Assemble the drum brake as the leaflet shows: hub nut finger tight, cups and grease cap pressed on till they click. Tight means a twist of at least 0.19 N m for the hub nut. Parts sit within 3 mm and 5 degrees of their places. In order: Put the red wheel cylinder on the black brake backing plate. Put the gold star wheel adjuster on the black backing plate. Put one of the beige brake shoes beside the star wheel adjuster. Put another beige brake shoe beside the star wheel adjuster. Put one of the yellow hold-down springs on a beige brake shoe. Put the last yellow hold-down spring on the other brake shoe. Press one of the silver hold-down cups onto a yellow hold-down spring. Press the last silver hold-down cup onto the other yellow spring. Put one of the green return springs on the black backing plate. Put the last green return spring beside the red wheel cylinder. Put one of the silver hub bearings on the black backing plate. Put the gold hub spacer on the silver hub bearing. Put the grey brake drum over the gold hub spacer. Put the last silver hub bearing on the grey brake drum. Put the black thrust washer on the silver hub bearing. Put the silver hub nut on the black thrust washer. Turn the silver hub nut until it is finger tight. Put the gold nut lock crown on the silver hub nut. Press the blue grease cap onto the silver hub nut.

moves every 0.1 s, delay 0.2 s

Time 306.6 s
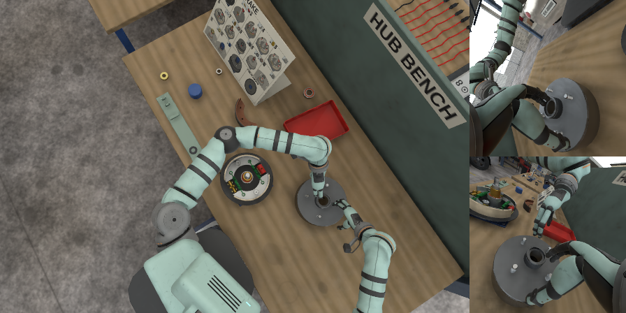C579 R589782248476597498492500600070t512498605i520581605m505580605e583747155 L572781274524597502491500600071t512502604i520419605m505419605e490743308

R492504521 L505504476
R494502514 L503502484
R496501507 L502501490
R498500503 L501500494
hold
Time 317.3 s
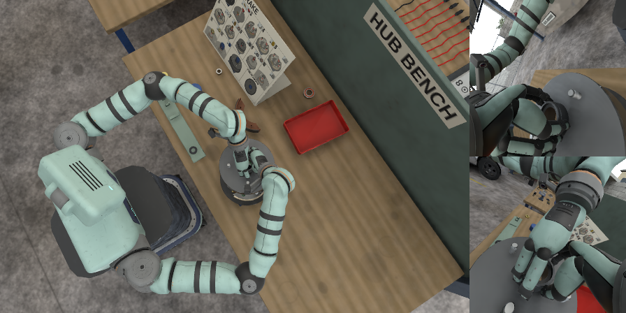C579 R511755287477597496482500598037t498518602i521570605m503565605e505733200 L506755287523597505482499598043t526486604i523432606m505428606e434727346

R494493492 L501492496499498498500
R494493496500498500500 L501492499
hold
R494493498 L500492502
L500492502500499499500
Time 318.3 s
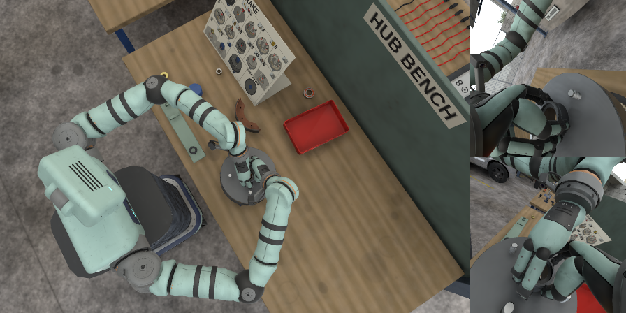C579 R511755283477597494479501598037t498518602i521570605m504565605e505733197 L507755282523597506479499598043t526486604i523432606m505428606e435725344

R494500504502500502500 L500500508501499500500
R494508503 L500507507
R494515501 L500514505
R493518499 L500518503
R493519499 L500518503
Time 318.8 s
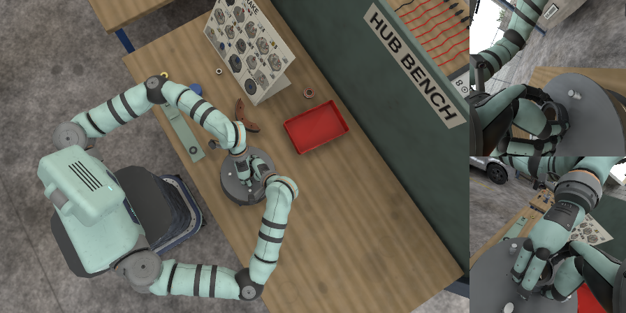C579 R511761285475597496479499598037t498518602i521570605m504564605e505737198 L507761284522597507479498598043t526486604i523432606m505428606e435728345

R493517499501499500500 L500517503500500499500
R493516499 L500515503
R493512499 L500511503
R493509499 L500508503
R494507499 L500506503
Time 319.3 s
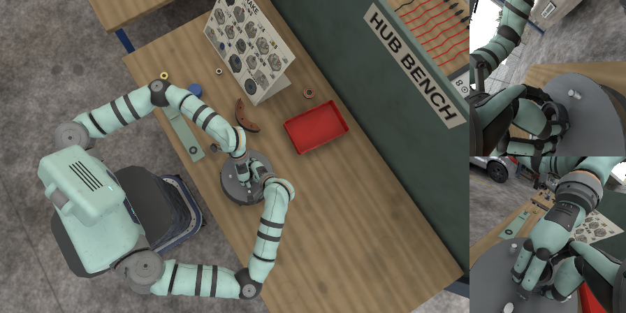C579 R511773285475597496479499598037t498518602i521570605m504564605e504743197 L507773284522597507479498598043t526486604i523432606m505428606e435735346

R494507499 L500506503
R494507499 L501506503
R493506499 L501505503
R493505499 L500504503
R493504499 L500503503
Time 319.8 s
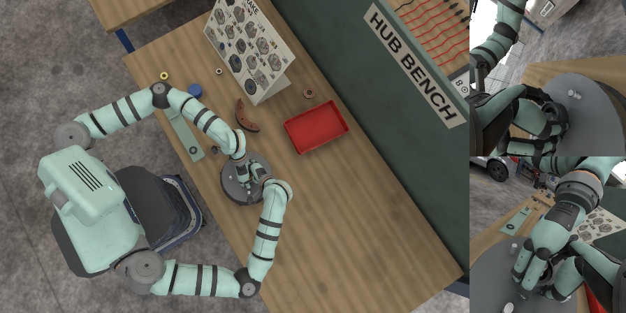C579 R511782285475597496479499598037t498518602i521570605m504564605e503749196 L507781284522597507479498598043t526486604i523432606m505428606e435741346

R494503499 L500502503
R494502499 L501501503
L501500503
R494500499
hold
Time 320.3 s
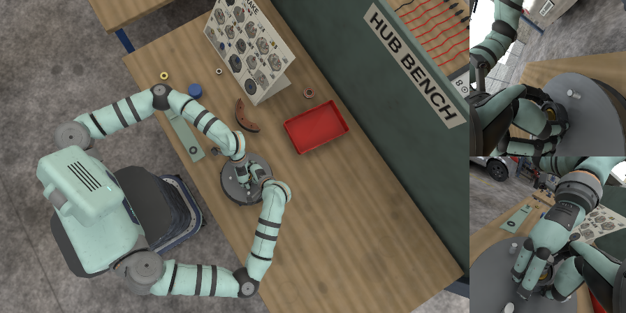C579 R511785285476597496479498598037t498518602i521570605m504564605e503751196 L507785283522597507479498598043t525486604i522432606m505428605e435743345

hold
R495500500500497500500t509518497i499489499m501489497 L500499503500497499500t496481496i498512498m500512498e500498502
R496500501500495500500t499500500i500499500m500499500 L499499502500495499500t499500500i500501500m500501500
R497500501500494501500t500499500i500501500m500501500 L498499502500495499500t500501500i500499500m500499500
R498499501499494501500t500499500i500502500m500502500 L497499501500495499500t501501500i500499500m500499500
R499498501499495500500t501498500i500502500m500502500 L497499500500495499500t501502500i500498500m500499500
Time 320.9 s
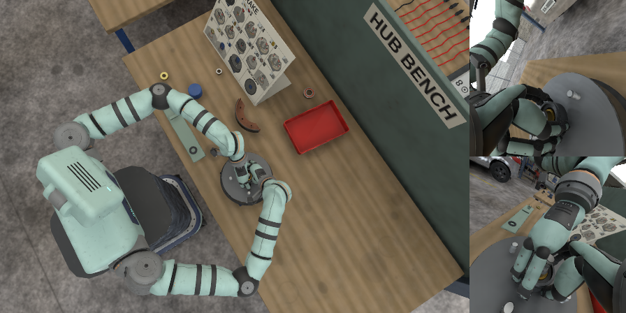C579 R511785285476597496476498597038t497517602i521570605m504564605e503751197 L507785283522597507475498597045t525487604i523431605m505427606e435742346

R500498501500495499500t501498500i500502500m500503500 L497498500500495500500t501502500i500498500m500499500
R500498501500496500500t507488501i500508500m501508500 L497497500500496500500t496511500i499492500m500493500
R500498501500497500500t510485502i499512500m501513500 L497497499500497500500t492515500i498488500m501486499
Rt511485502i499512500m501512500 L497498499t490512500i498492499m501488499
Rt509492502i499505500m501507500 Lt492506500i498498500m500496500
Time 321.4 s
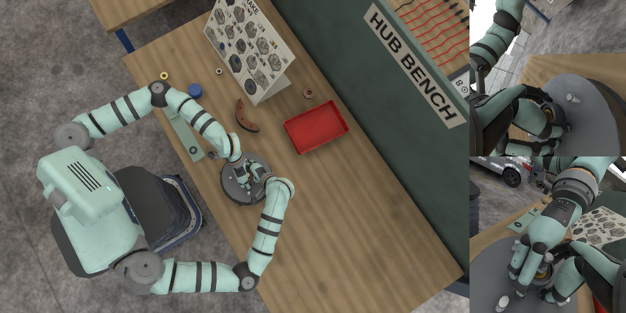C579 R512785285476597493466498594053t500509602i521577606m504571605e503752201 L506785283522597509466498594059t524494604i523424606m505420606e434741348

Ri500499500 Lt495501500i499501500m500503500
Rt504499500i500496500 Lt497500500m500505500
Rt502500500i500496500 Lm500505500
Lm500504500
Lt499500500m500503500
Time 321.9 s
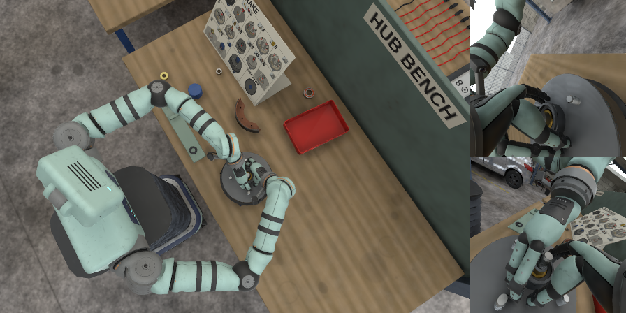C579 R512785285476597493465498594071t512498604i520582606m505580606e503752201 L506785283521597510466498594072t514502604i520419605m505416605e434741348

hold
R498497502 L498498501
L498498502
hold
hold
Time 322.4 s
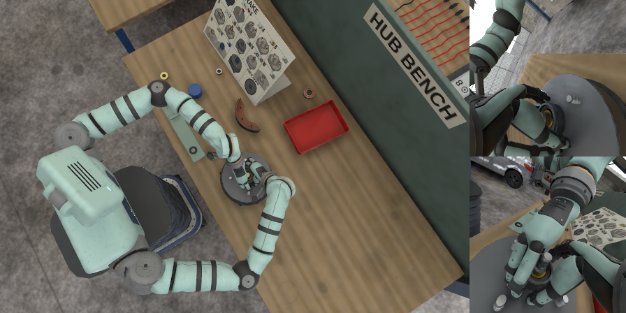C579 R512785286476597493465498594070t512498604i520581606m505580606e504751201 L506785283521597510466498594071t513502604i520419605m505419605e434741348

L498498500
Rm501501499
R498492501 L498492500
R497482501 L498481500
R498472499m500501500 L498471501
R499466498 L497466502
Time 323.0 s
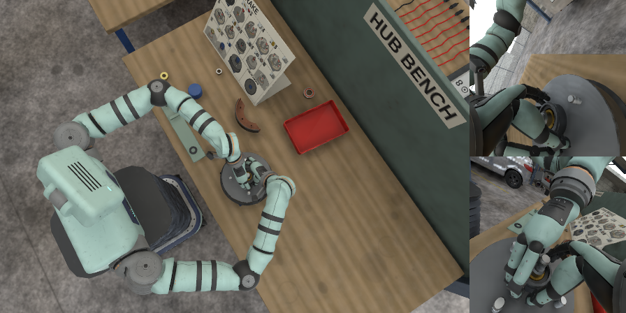C579 R512782286476597493465498594071t512498604i520581606m506581605e504750202 L505781284521597510466498594071t513502604i520419605m505419605e434739348

R505469491 L492469509
R514478478 L483478522
R521486469 L476486533
R524491464500501500500 L473492539500499500500
R525493465500505499500 L473495539499496501500e469496531
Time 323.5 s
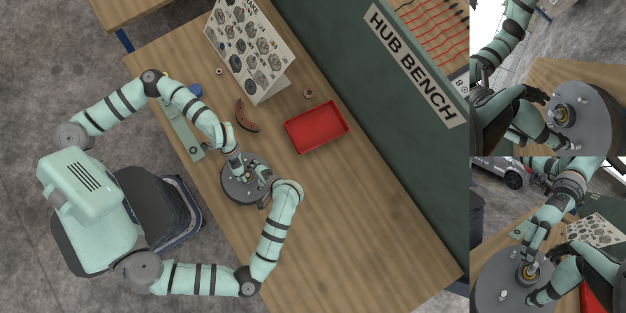C579 R516769279476597493466498594071t512498604i520581606m505581605e505743199 L501769290522597510466498594071t513502604i520419605m505419605e431732353

R525494471500510498500 L473495538499490502500
R523494478500514498500 L474496535499486503500
R521494483500517497500 L477498531498484504500
R520494486500518497500 L479498530498482504500
R519495487500518497500e496492487 L479497530498482503500
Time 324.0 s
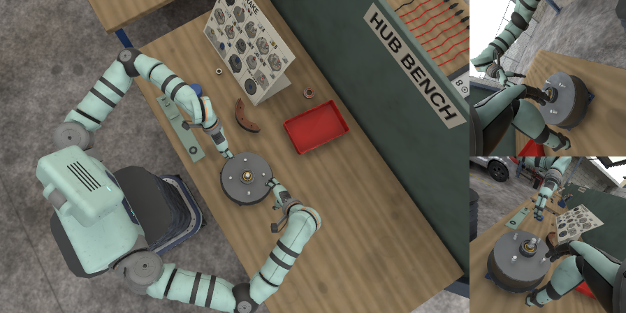C579 R531766263478598499486498599071t512498604i520581606m505581605e502739185 L486766312517598511448499585071t513502604i520419605m505419605e410728371

R519495487499518497500 L479497529498483503500
R518495487499517497500 L479497528498483503500
R518495487500517497500 L479497529497482503500
R519494487500518497500 L479497529497482502500
R519494488499518497500 L479497529497483502500
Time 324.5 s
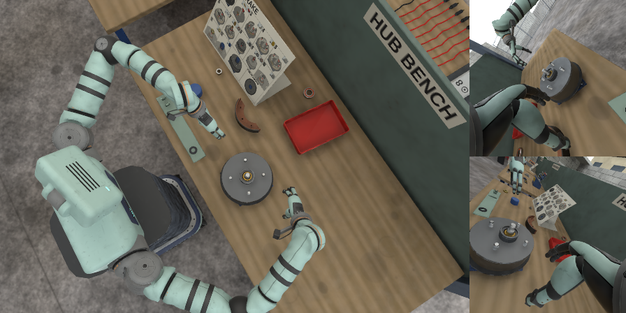C579 R543764255483599504519499598071t512498604i520581606m505581605e499735177 L475766328508599511422500563071t513502604i520419605m505419605e393723379

R519494488499517497500 L479497529497483502500
R519494487499517497500 L479497528497483502500
R519495487498517497500 L479497528497483502500
R519495488498518497500 L479497529497482501500
R519494488498518497500 L479497529497482501500
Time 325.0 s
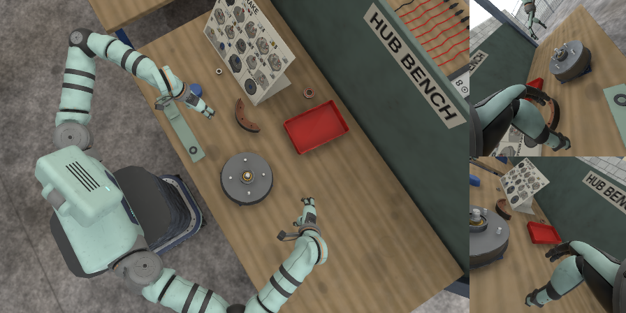C579 R554762249490599507550499587071t512498604i520581606m505581605e497732174 L464765344502600506406500534071t513502604i520419605m505419605e375720382

R518494487498517498500 L479497528497483501500
R519495487498517498500 L480497526497484501500
R519495488498518497500 L484497522498487500500
R519495488498518497500 L488497516499490500500
R519494487497517498500 L492498510499494500500
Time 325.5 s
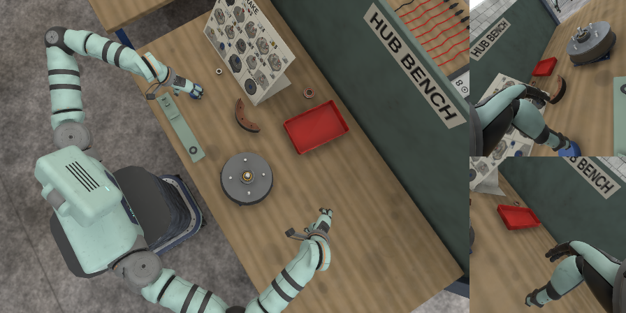C579 R565760242496600506576500565071t512498604i520581606m505581605e497729174 L454764358501600501400501504071t513502604i520419605m505419605e359717381

R519495487497517499500
R519495488497517498500
R518495489497517498500
R515495491498514499500
R510496493498510499500
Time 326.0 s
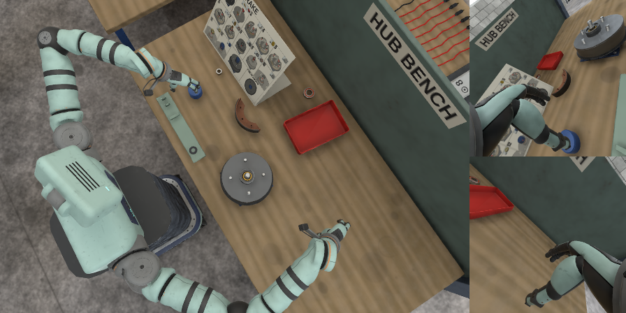C579 R577758235499600502593500537071t512498604i520581606m505581605e499727179 L452764361501600500400501499071t513502604i520419605m505419605e357716380

R505497495499506499500
hold
hold
hold
hold
hold
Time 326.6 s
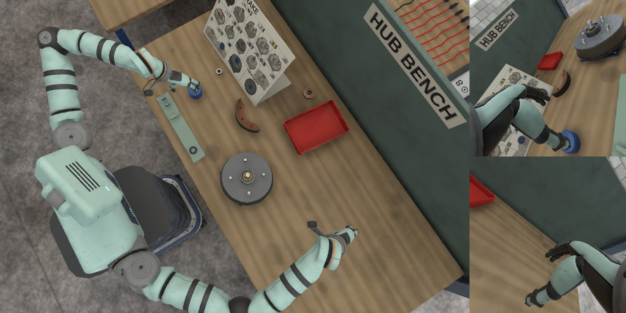C579 R580757233500600500596500528071t512498604i520581606m505581605e500727181 L452764361501600500400501499071t513502604i520419605m505419605e357716380

R499499500
L499499499
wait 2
B500500501
B504502508
B511505520
R500499502 B518508534
B525511547
B531514558
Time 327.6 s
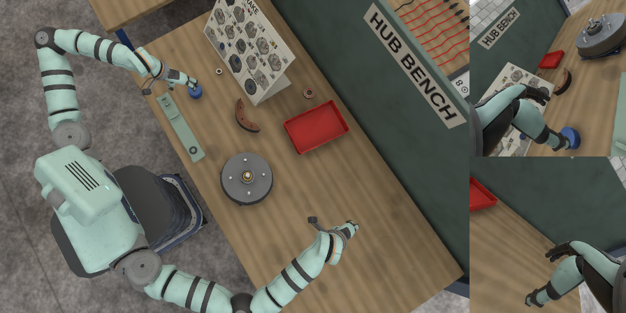C579 R582757243500600501595500532071t512498604i520581606m505581605e507727192 L449763365501600500400501495071t513502604i520419605m505419605e352716382

B535516565
B537518570
B538519572
B537518571
B535516567
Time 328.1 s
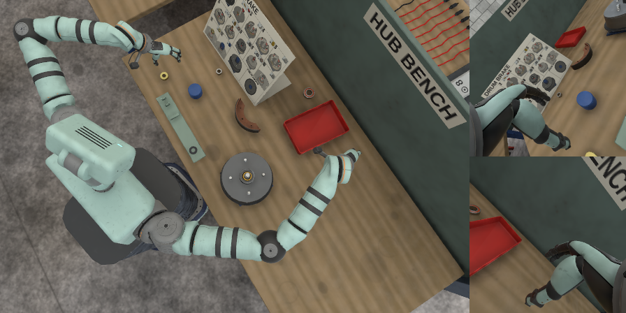C579 R588758309500600500585500553071t512498604i520581606m505581605e526727243 L429764396500600500404500471071t513502604i520419605m505419605e330716389

B531515560
B526512549
B519509537
B512505523
hold
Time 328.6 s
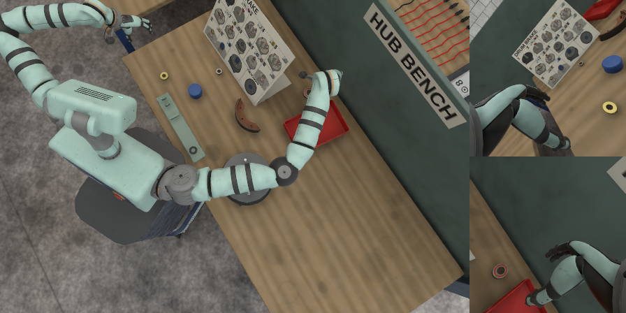C579 R578758370500600500571500571071t512498604i520581606m505581605e533727287 L404764420501600500413500451071t513502604i520419605m505419605e310716390

hold
hold
hold
hold
L499500502
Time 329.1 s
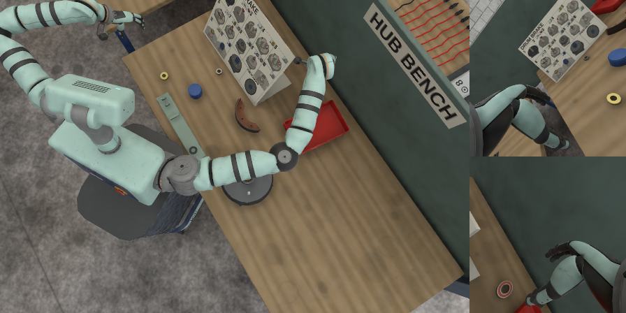C579 R576757375500600500569500573071t512498604i520581606m505581605e533727290 L401763421501600500414501448071t513502604i520419605m505419605e309716390

hold
hold
hold
hold
R499510499t500503500i500498500m500496500
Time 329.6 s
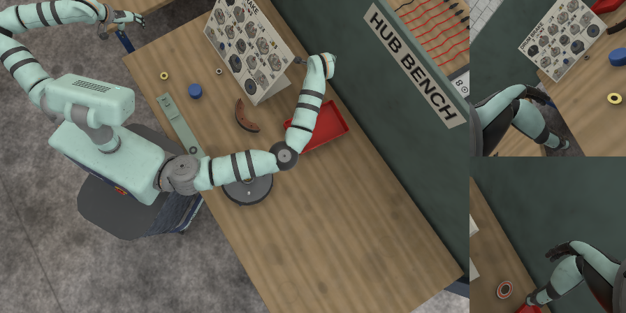C579 R576757376500600500569500573071t512498604i520581606m505581605e533727290 L401764422501600500414500448071t513502604i520419605m505419605e309716390

R499523500t500505500i500496500m500495500
R500535500i500496500
R501544499t500503500i500499500
R501548499t501513500i499494500m500493500
R501548499500501500500t500502500i500499500m500498500
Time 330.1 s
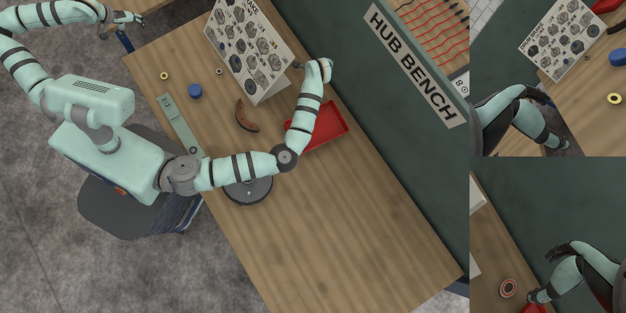C579 R576767376500600500569500572063t512502605i520577606m505577605e534731289 L401764422501600500414501448071t513502604i520419605m505419605e309716390

R500543499t500498500m500501501
R500536499
R499526499m500502500
R499515499
R499507499
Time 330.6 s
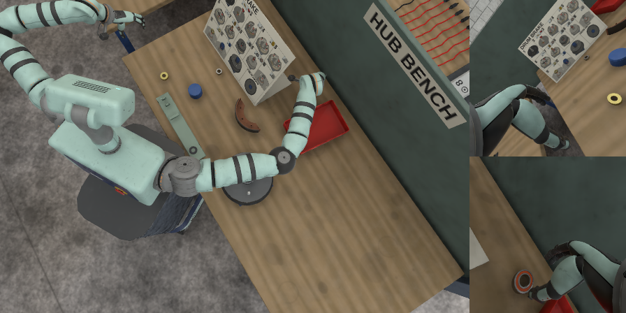C579 R577792376499600500569501572059t512505605i520576606m505575606e534742290 L401764422501600500414501448071t513502604i520419605m505419605e309716390

R499504499
hold
hold
hold
hold
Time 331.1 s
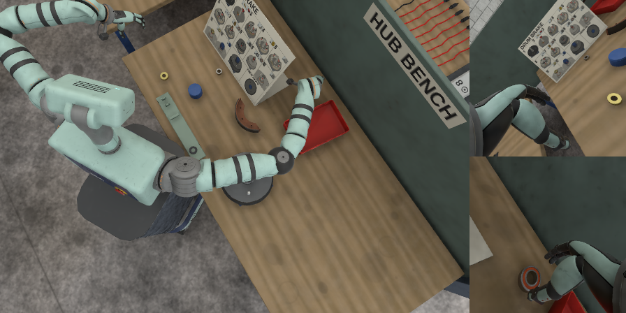C579 R577798376500600500569500572060t512503605i520576606m505576605e533744290 L401764421501600500414501448071t513502604i520419605m505419605e309716390

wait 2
R500506499
R500514499
R500516499
R499515499
R499512499500500499500
R499508499
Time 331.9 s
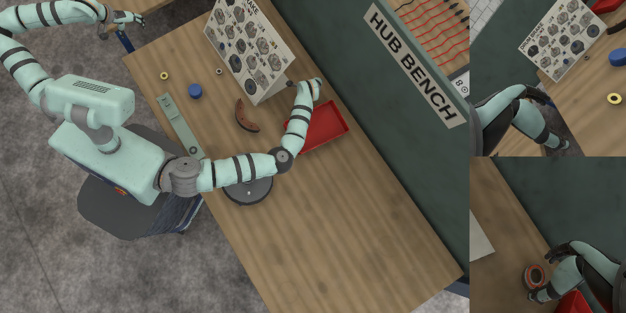C579 R577803376500600500570500572060t512503605i520576606m505576605e533747291 L401764422501600500414500448071t513502604i520419605m505419605e309716390

R499504499
hold
hold
Rt500502500i500498500m500497500
Rt500504500i500496500m500495500
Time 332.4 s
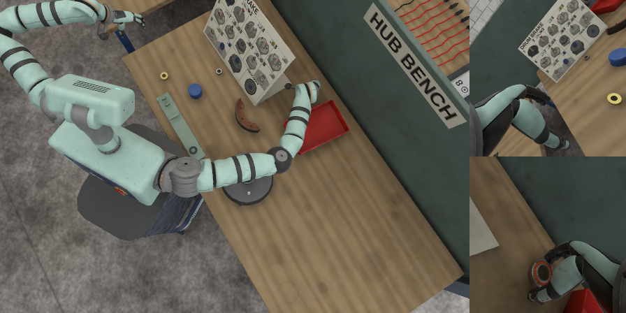C579 R577808376500600500570500572060t512503605i520576606m505576605e532749292 L401764421501600500414501448071t513502604i520419605m505419605e309716390

Rm500495500
Rt500504500i500496500m500495500
Rt500504500i500496500m500495500
Rt500504500i500496500m500495500
Rt500504500i500495500m500495500
Rt500504500i500495500m500498500
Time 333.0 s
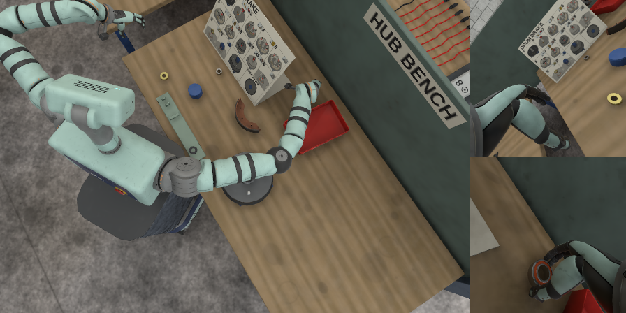C579 R577808376500600500569500572049t513508605i520570606m505569605e532749292 L401764422501600500414501448071t513502604i520419605m505419605e309716390

Rt500499500i500495500m500501500
Rt500504500i500498500m500498500
Rt501513498i499495499m500493498
Rt502522496i499491498m500489497
Rt502523496i499490498
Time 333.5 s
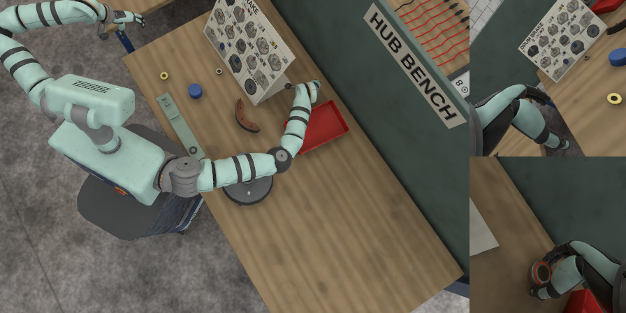C579 R577808376500600500570500572045t513509605i520566606m505567605e532749292 L401764422501600500414501448071t513502604i520419605m505419605e309716390

Rt501523495i499488498m500488497
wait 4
R499497499
hold
hold
hold
R499485499
R499473499e502486499
